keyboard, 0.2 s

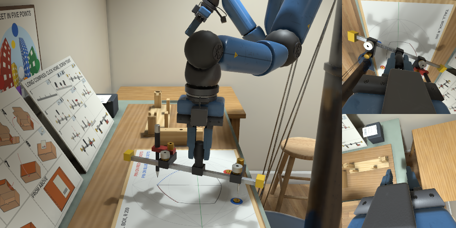R 78 156 1564, -59 80 1, 3 0 100, 40. L 59 326 699, -2 100 1, -98 -2 18, 23. Base. Camera 475, 0 32 95, 100 1 0

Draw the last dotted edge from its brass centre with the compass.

L> f1 x23
